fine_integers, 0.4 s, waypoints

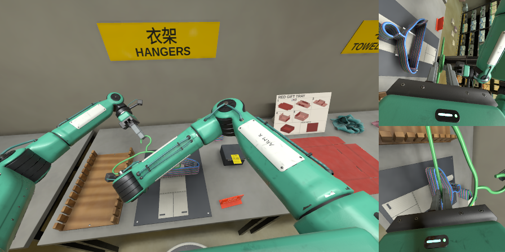R 465 150 181, 64 0 -77, 77 0 64, 6. L 591 165 277, -62 -58 -53, -65 -1 76, 22. Base. Camera 139 -6 743, 73 -8 -68, -11 -99 0
46542,15014,18052,18154,18173,6586,592,59118,16488,27701,17213,-12724,-2196,2158,0,0,0

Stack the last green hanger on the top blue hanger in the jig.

47609,12169,16061,19387,19359,5056,0,62627,20519,28082,19295,-11582,-2024,2157,-5,19,1
